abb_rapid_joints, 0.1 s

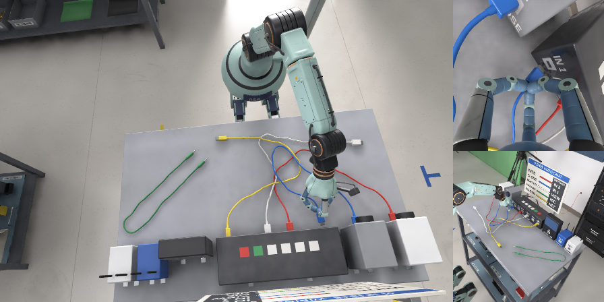R joints -11 19 79 -18 34 86, 694 88 36, 58 -3 -81, 34 -90 28, 1, tips 0 -10 133, 5 3 130, -8 6 133. Torso joints 20. Base. Camera 832 -162 948, -39 -2 -92, 10 99 -7
MoveAbsJ [-10.9,18.9,79.4,-18.3,34.0,86.3], vmax, fine, tool0;
g_MoveTo 1.0;
Set_thumb [0.0,-9.5,132.7];
Set_index [5.3,3.0,129.9];
Set_middle [-7.6,6.2,133.0];
Set_torso [20.0];
Set_base [0.0,0.0,0.0];

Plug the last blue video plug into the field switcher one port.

MoveAbsJ [-10.9,18.8,79.6,-18.4,33.6,87.1], vmax, fine, tool0;
g_MoveTo 0.0;
Set_thumb [0.0,-3.5,128.6];
Set_index [1.2,0.9,126.8];
Set_middle [0.3,0.2,126.8];
